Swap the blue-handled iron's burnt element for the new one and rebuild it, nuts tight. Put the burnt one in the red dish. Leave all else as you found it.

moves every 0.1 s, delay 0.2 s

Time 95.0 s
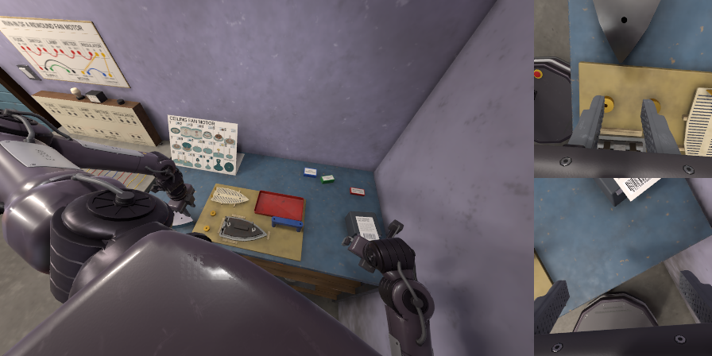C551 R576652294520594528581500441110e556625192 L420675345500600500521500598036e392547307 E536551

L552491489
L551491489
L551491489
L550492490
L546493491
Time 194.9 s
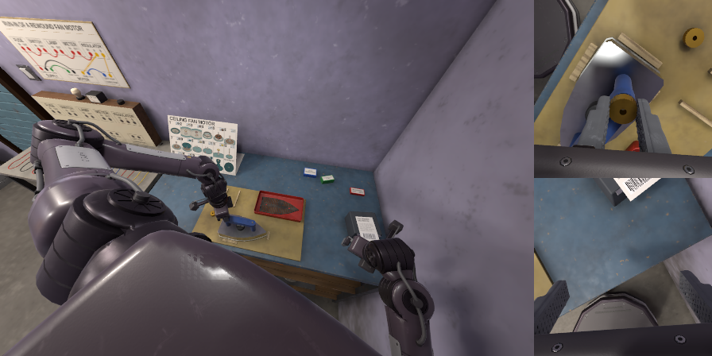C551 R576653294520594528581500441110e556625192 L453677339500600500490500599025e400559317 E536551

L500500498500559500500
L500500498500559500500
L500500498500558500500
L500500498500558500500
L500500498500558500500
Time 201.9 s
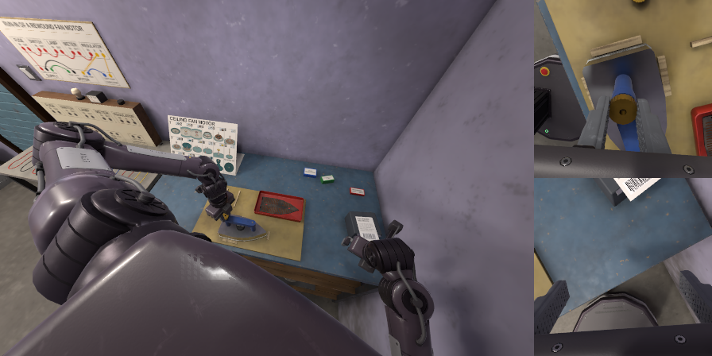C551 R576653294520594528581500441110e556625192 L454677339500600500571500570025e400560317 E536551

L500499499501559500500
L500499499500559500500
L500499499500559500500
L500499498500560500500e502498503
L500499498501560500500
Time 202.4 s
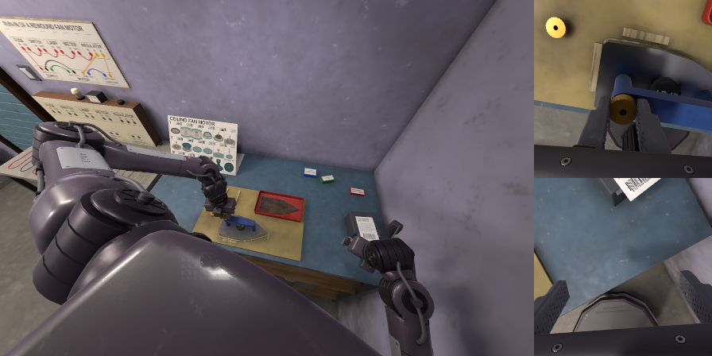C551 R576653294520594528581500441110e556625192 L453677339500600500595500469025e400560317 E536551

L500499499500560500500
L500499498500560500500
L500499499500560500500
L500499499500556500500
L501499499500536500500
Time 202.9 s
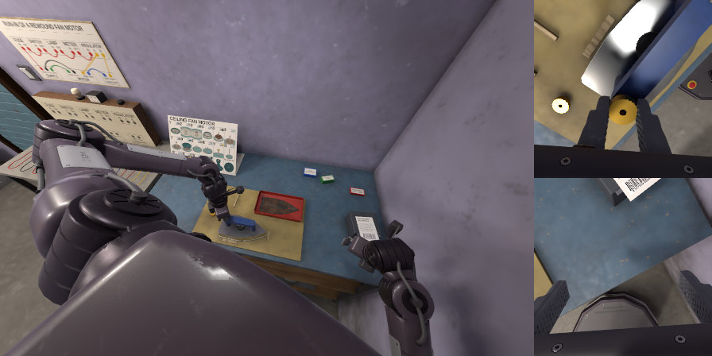C551 R576653294520594528581500441110e556625192 L453677339500600500514500401025e400559318 E536551

hold
hold
hold
L500499499501522500500
L500499499501541500500
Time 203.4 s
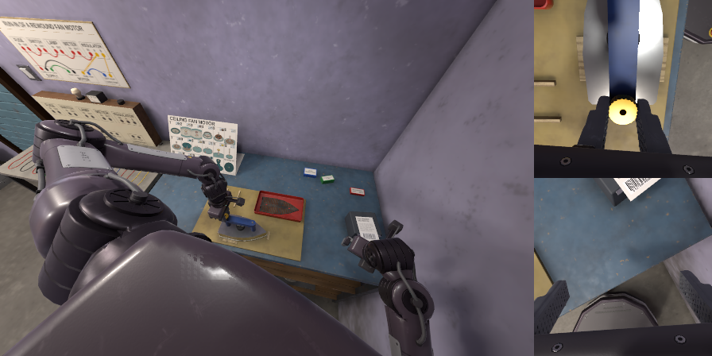C551 R576653294520594528581500441110e556625192 L454677339500600500472500404025e401560318 E536551

L500499499500530500500
L501499499500512500500
hold
hold
L501499499500500500518
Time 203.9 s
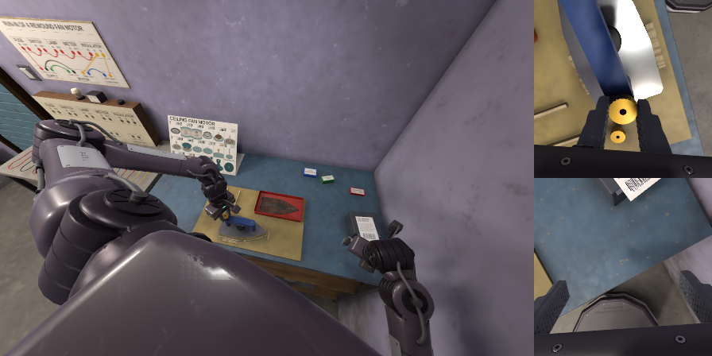C551 R576653294520594528581500441110e556625192 L454677339500600500437500422026e400559318 E536551

hold
hold
hold
L500499498
hold
hold
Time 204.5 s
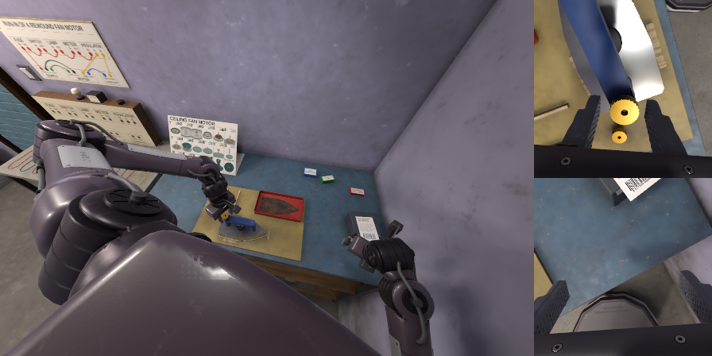C551 R576653294520594528581500441110e556625192 L454677339500600500437500422044e400560318 E536551

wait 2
L500488499
L499477500500496500500
L493480504500480500500
L488489507500463500500
L485496510500455500500
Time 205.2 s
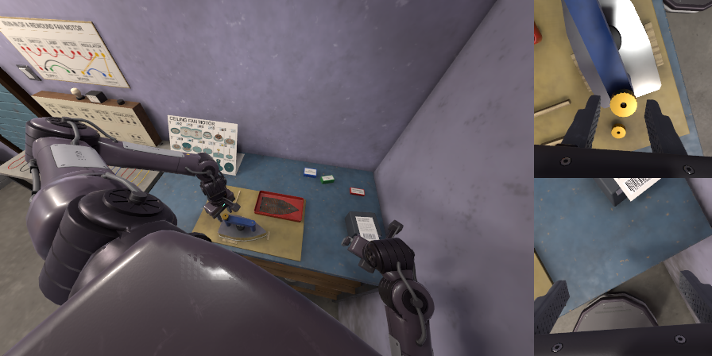C551 R576653294520594528581500441110e556625192 L453671339500600500443500418044e398556316 E536551

L484498512500452500500
L484499512500451500500
L484499511500452500500
L484499511501452500500
L484499511501451500500
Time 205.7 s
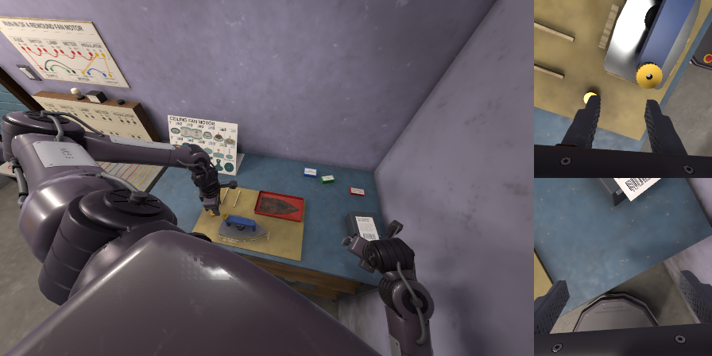C551 R576653294520594528581500441110e556625192 L445670346500600500526500404044e397552314 E536551

L485499511500451500500
L485500511500452500500
L484504511500452500500
L484510510500453500500
L488526508500461500500
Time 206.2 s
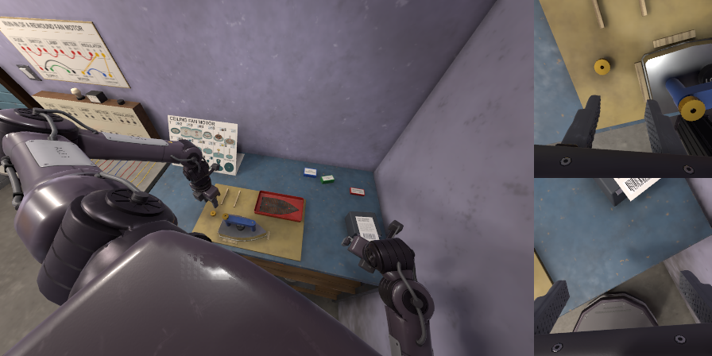C551 R576653294520594528581500441110e556625192 L436670353500600500593500463044e396551313 E536551

L491541506500471500500
L495547503501483500500
L498545500e517528513
L500535499
L501522500501500500500
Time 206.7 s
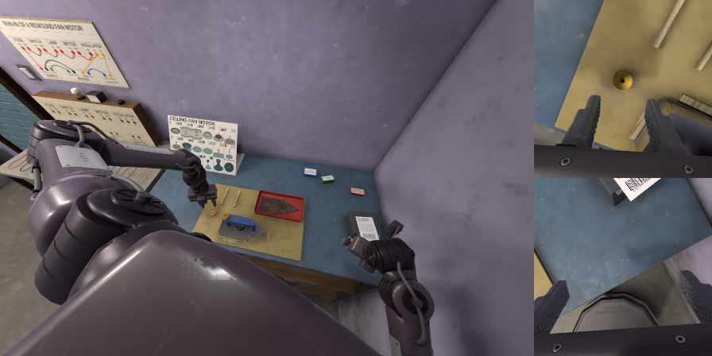C551 R576653294520594528581500441110e556625192 L430690357500600500598500518044e402564318 E536551

L500511497
L500502498
hold
hold
hold
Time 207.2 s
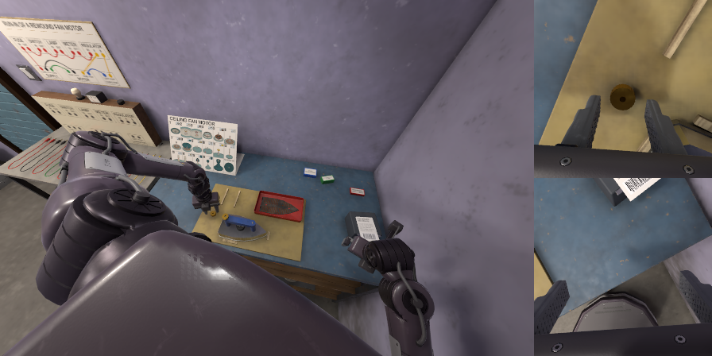C551 R576653294520594528581500441110e556625192 L430699357500600500598500518044e405568320 E536551

hold
hold
L501499500
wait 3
L500506498
L500514498
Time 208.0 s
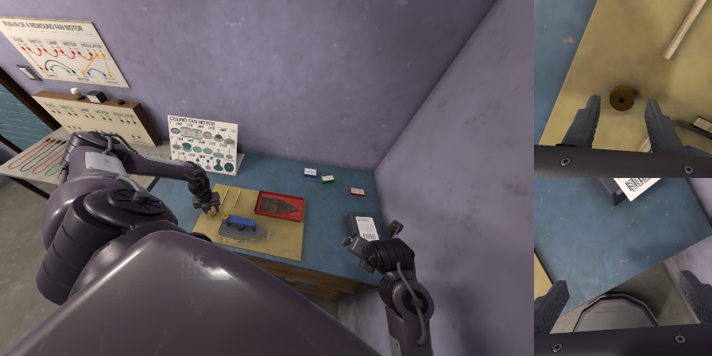C551 R576653294520594528581500441110e556625192 L431699357500600500598500518044e405568320 E536551

L500515498
L501512498
L501506499
L500501499
hold
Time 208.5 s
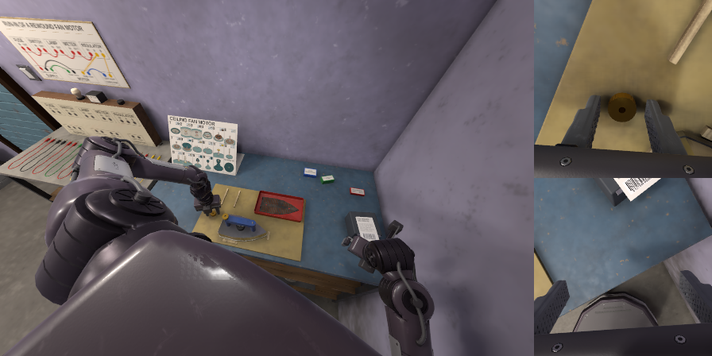C551 R576653294520594528581500441110e556625192 L431705357500600500598500518044e408573321 E536551

L500499498500500500460
L500499499500500500460
L500499499500500500460
hold
hold
L500498499500500500472
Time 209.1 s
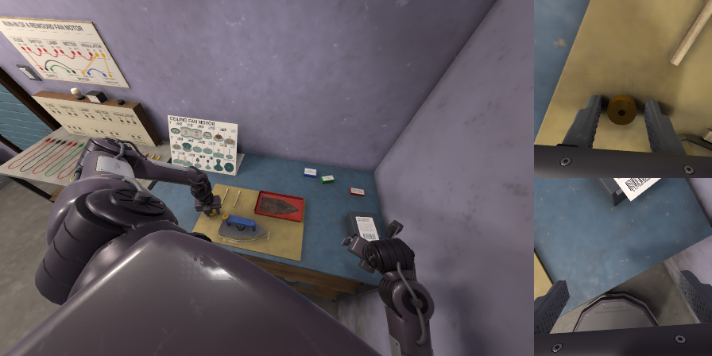C551 R576653294520594528581500441110e556625192 L431706357500600500598500518028e408573321 E536551

hold
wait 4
L500487498
L500472498
L500459499
L501451498
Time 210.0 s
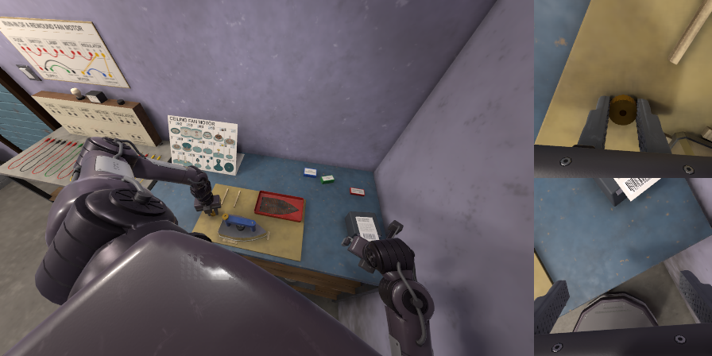C551 R576653294520594528581500441110e556625192 L431702357500600500598500518025e405569320 E536551

L503446497500497500500
L506446496500491500500
L514451493499479500500
L522459488499467500500
L529473485500457500500
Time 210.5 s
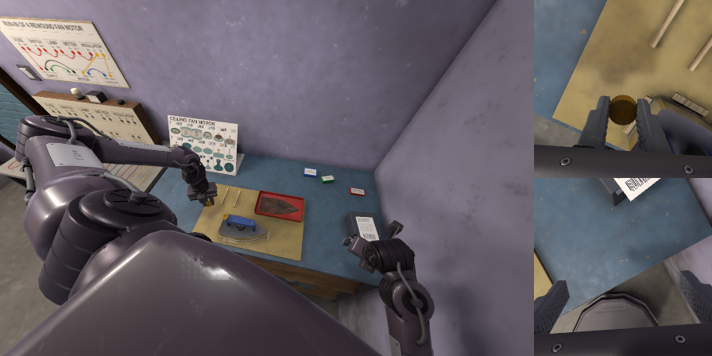C551 R576653294520594528581500441110e556625192 L433674356500600501596500528025e397552314 E536551

L532487484500452500500
L533496483499450500500
L534499484500450500500
L534499484500450500500
L533499483500449500500
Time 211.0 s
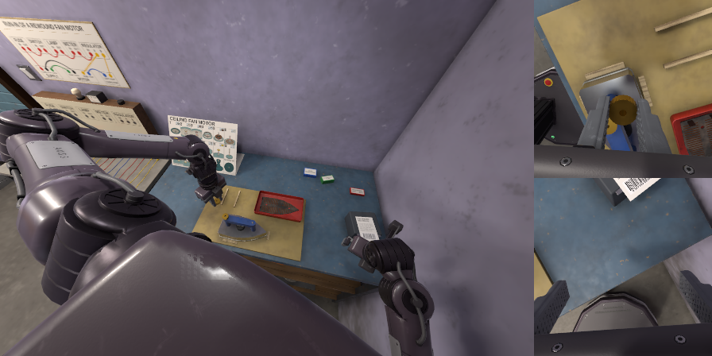C551 R576653294520594528581500441110e556625192 L449665348500600500542500591025e398554315 E536551

L533499483500449500500
L533500482500450499500
L533499483500450499500e518514514
L533499483500450500500e519517514
L531499485500452500500e520519512
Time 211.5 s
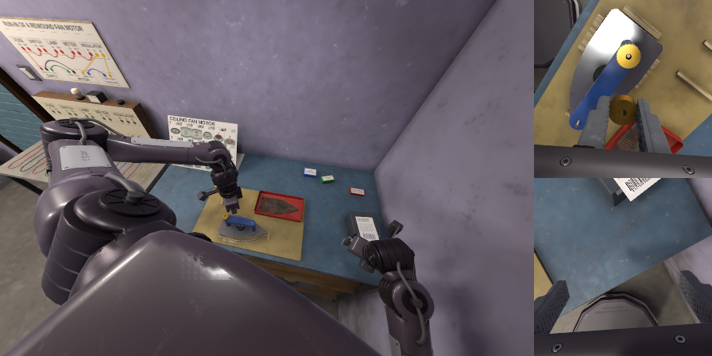C551 R576653294520594528581500441110e556625192 L467665340500600500450500587025e405562322 E536551

L528500484499457500500e519517511
L522499489500467500500
L514499492500478500500
L506499495500488500500
L502499497
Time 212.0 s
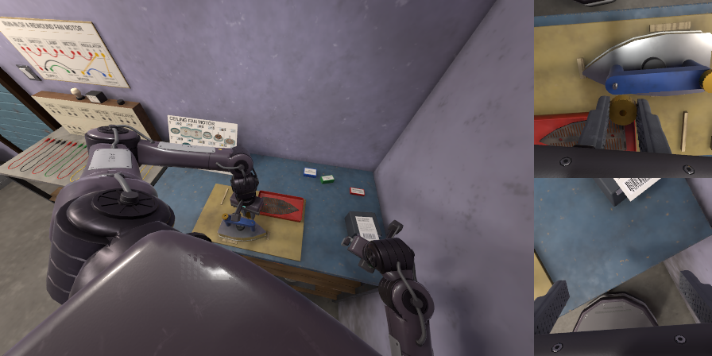C551 R575653294520594528581500441110e556625192 L482665333500600500404500528025e413570327 E536551

hold
hold
L500507499
L500515499
L500519499
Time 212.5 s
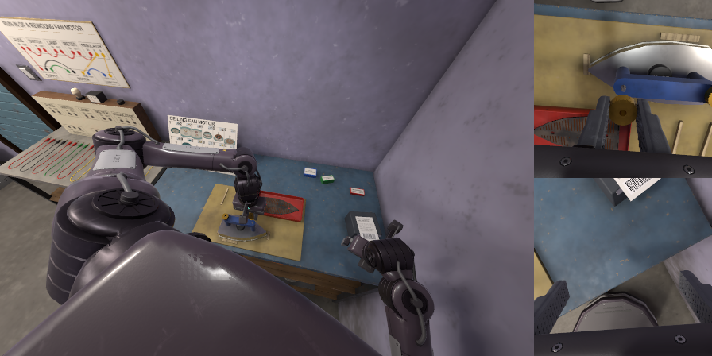C551 R575652294520594528581500441110e556625192 L483665333500600500402500521025e414571327 E536551

L500518499
L500513498
L500508498
L500506499
L500506499
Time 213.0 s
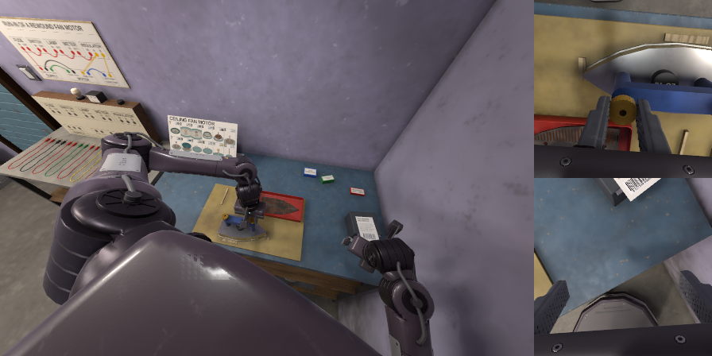C551 R575652294520594528581500441110e556625192 L483674332500600500402500521025e416574327 E536551

hold
hold
hold
L500499499501523500500
L500499499501547500500
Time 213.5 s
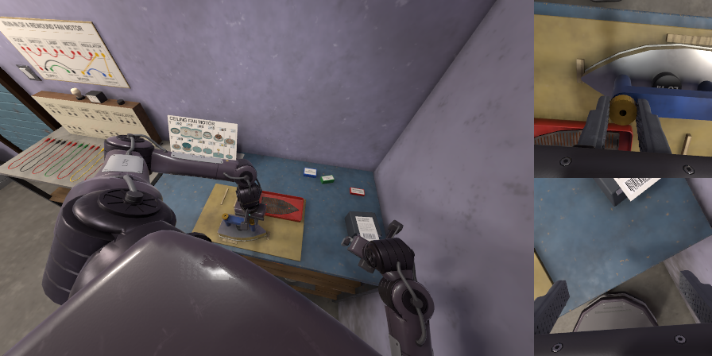C551 R575652294520594528581500441110e556625192 L483676333500600500402500522025e416575327 E536551

L500499499500555500500
L501499499500555500500
L501499498500555500500e503495504
L501499498500555500500
L501499498500555500500
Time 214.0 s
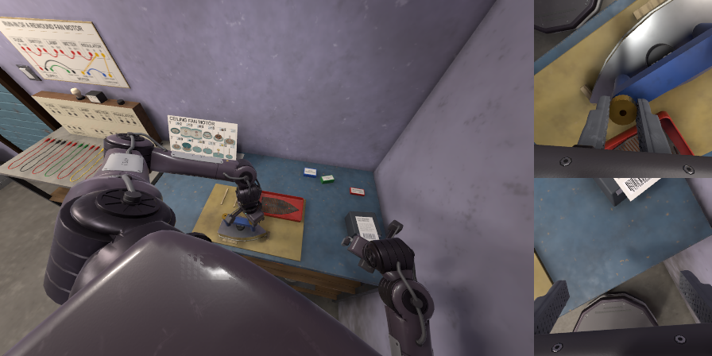C551 R575652294520594528581500441110e556625192 L483676333500600500454500589025e417573328 E536551

L501499498500555500500
L501499498500556500500
L501499498500556500500
L501499498500555500500
L501499498500555500500e504495504
